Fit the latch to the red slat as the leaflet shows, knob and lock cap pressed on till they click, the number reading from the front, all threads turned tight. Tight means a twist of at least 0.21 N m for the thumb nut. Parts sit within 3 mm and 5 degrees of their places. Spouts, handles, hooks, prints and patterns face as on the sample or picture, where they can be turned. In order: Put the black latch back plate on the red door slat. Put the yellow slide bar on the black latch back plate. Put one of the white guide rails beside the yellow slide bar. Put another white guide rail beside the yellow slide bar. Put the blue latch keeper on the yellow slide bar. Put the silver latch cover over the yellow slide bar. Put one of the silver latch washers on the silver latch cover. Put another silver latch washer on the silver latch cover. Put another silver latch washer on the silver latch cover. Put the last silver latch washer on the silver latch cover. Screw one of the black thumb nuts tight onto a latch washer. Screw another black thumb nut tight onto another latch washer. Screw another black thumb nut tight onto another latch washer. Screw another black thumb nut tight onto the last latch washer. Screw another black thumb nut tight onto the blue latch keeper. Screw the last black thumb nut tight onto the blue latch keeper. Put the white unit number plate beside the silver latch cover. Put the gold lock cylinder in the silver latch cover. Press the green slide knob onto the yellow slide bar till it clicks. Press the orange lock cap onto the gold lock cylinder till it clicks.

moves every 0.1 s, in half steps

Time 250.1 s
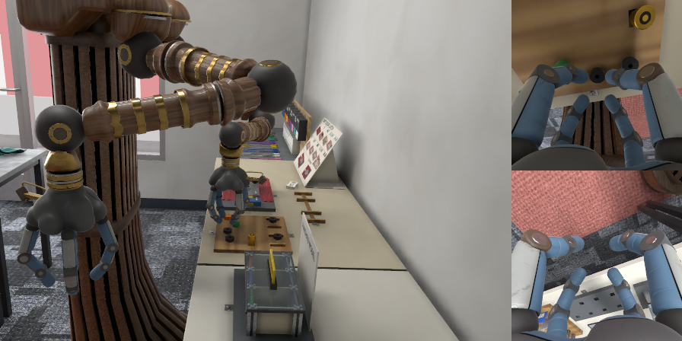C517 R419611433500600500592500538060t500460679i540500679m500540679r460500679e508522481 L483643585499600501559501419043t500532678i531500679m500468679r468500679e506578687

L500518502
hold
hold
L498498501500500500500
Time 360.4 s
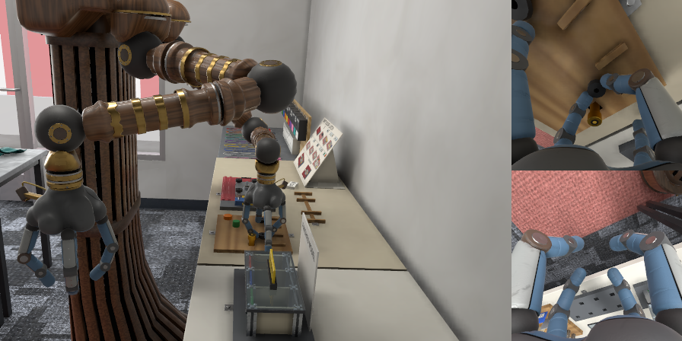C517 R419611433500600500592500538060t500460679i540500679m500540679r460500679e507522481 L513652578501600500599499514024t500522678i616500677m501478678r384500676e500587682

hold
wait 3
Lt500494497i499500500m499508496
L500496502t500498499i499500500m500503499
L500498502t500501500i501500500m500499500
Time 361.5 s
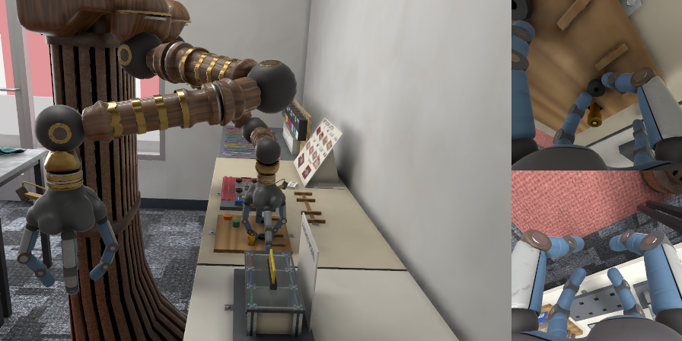C517 R419611433500600500592500538060t500460679i540500679m500540679r460500679e507522481 L513652578501600499599500514030t500525679i616500677m501475679r384500676e500587682

L498498501t500507500i517500491m499494500r483500491
Li520500489m499494500r480500488
Lt500503500i518500488r481500488
L498498501i511500492r487500490
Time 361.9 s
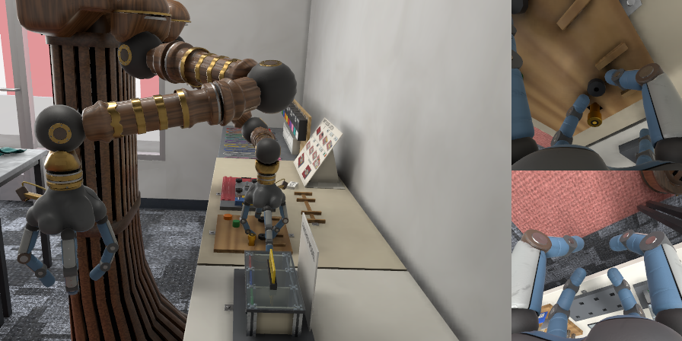C517 R419611433500600500592500538060t500460679i540500679m500540679r460500679e507522481 L513652578501600499599500514043t500531679i637500665m500469679r361500664e500587682

L498492501i509500492r491500493
L498486501i506500494r495500495
L500482502i504500496
L500482502r498500498
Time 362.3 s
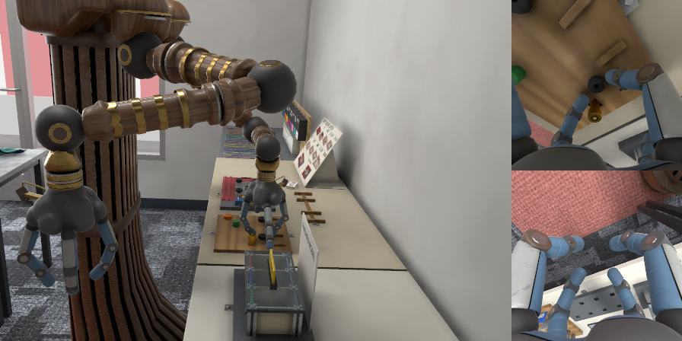C517 R419611433500600500592500538060t500460679i540500679m500540679r460500679e507522481 L513649577501600499599500514044t500532679i645500658m500468679r355500658e501586682

L500488502
L498494501
Li501500500
hold
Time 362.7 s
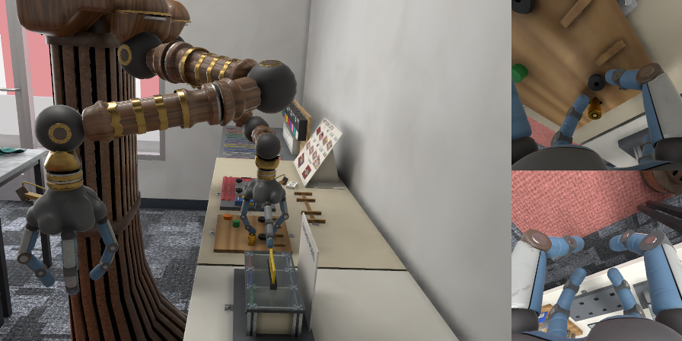C517 R419611433500600500592500538060t500460679i540500679m500540679r460500679e507522481 L513648577501600499599500514044t500532679i646500657m500468679r354500657e501586681

Lt500501500
Lt500511504i494500505m500489504r505500505
Lt500536507i483500512m500464507r516500512
Lt500561504i472500518m500439504r528500519
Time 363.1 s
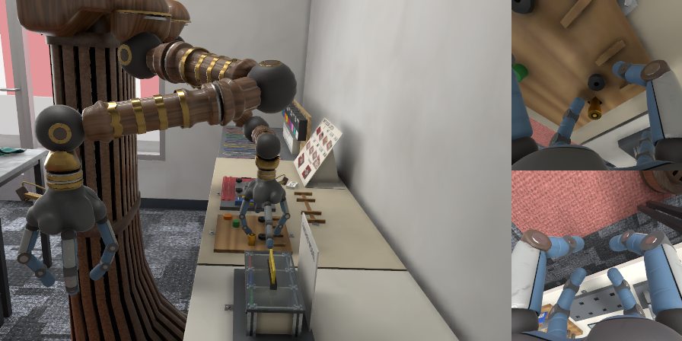C517 R419611433500600500592500538060t500460679i540500679m500540679r460500679e507522481 L513648577501600499599500514090t500556685i635500666m500446685r364500665e501585681

Lt500560497i471500516m500436496r530500517
Lt500541493i479500510m500455492r521500510
Lt500521494
Lm500492497
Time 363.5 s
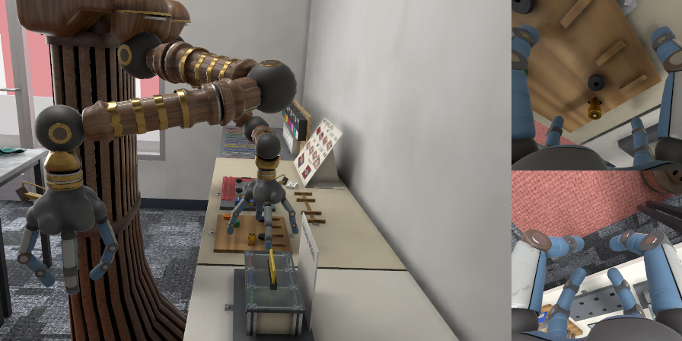C517 R419611433500600500592500538060t500460679i540500679m500540679r460500679e507522481 L513648577501600499599500514195t500608680i611500678m500393680r389500678e501585681

hold
Lt500499500
Lt500493500i497500500m500503500r504500500
Lt500487500i491500500m500509500r509500500
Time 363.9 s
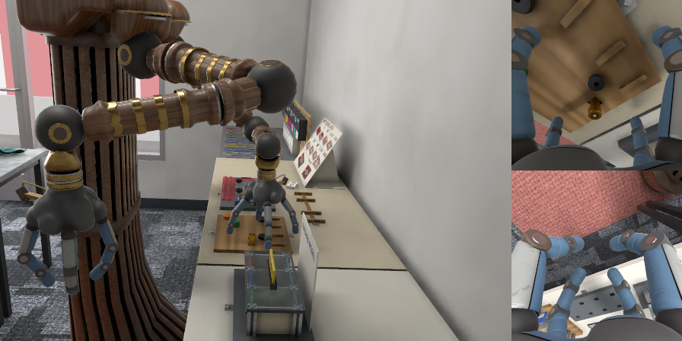C517 R419611433500600500592500538060t500460679i540500679m500540679r460500679e507522481 L513648577501600499599500514194t500607679i608500679m500393679r392500679e501585681

L499496504t500488500i488500500m500512500r512500500
Lt500491500i488500500m500512500r512500500
L498494501t500494500i488500500m500511500r512500500
L498494501t500495500i488500500m500511500r512500500
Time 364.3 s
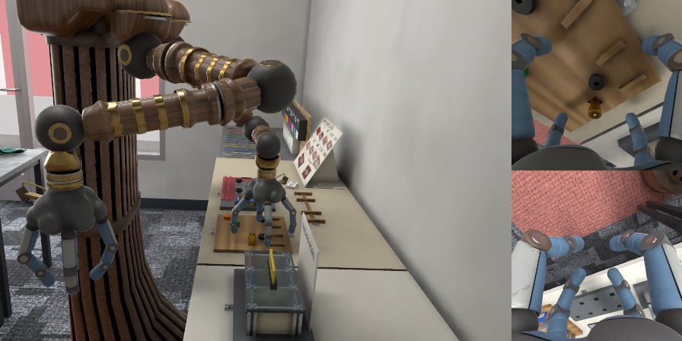C517 R419611433500600500592500538060t500460679i540500679m500540679r460500679e507522481 L513647578501600499599500514169t500595679i594500679m500406679r406500679e501585682

L498494501t500495500i488500500m500512500r512500500
L498494501t500494500i488500500m500512500r512500500
L498494501t500493500i488500500m500512500r512500500
L497494503t500492500i488500500m500512500r512500500
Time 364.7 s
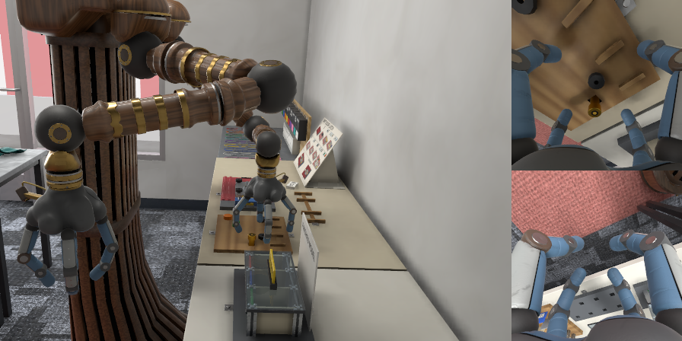C517 R419611433500600500592500538060t500460679i540500679m500540679r460500679e507522481 L513646578501600499599500514144t500586679i577500679m500423679r423500679e502585681

L497494503t500491500i488500500m500512500r512500500
L498494501t500490500i488500500m500512500r512500500
L498492501500502500500t500490500i488500500m500512500r512500500
L498492501t500491500i488500500m500512500r512500500
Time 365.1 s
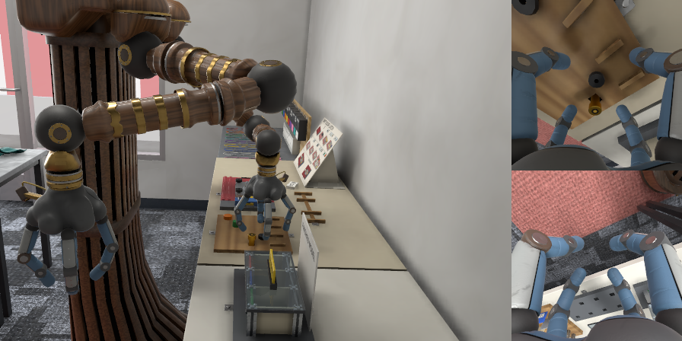C517 R419611433500600500592500538060t500460679i540500679m500540679r460500679e507522481 L513645578501600499599500513120t500575679i564500679m500435679r436500679e502585681

L498492501t500490500i488500500m500512500r512500500
L497492503t500488500i488500500m500512500r512500500
L497494503t500488500i488500500m500512500r512500500
L498494501t500488500i488500500m500512500r512500500
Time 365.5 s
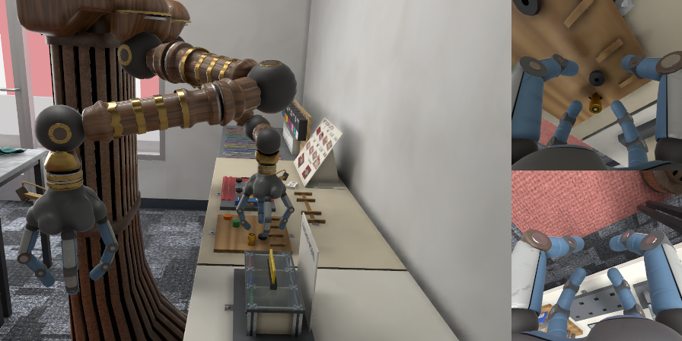C517 R419611433500600500592500538060t500460679i540500679m500540679r460500679e507522481 L513644578500600499599500513088t500559679i548500679m500452679r452500679e502584682

L498494501t500487500i488500500m500513500r512500500
Lt500487500i487500500m500513500r513500500
L498500501t500487500i489500500m500511500r511500500
L500504502t500487500i494500500m500506500r506500500
